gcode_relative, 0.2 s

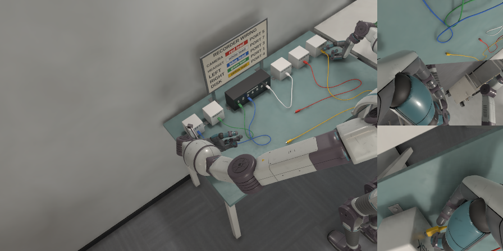R 757 -424 43, 77 58 -28, -35 1 -94, 6, tips 22 39 153, 24 77 155, 9 54 86. L 538 425 215, -49 -77 41, 18 37 91, 11, tips 21 -36 153, 23 -80 155, 9 -54 93. Base. Camera -248 924 1560, 58 -21 -79, -55 -81 -19

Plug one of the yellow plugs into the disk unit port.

T1 G91 G1 X-3.7 Y1.7 Z-0.3 A-1.9 B2.5 C1.2 S6.4
T2 G91 G1 X0.0 Y0.0 Z0.0 A0.0 B0.0 C0.0 S10.8
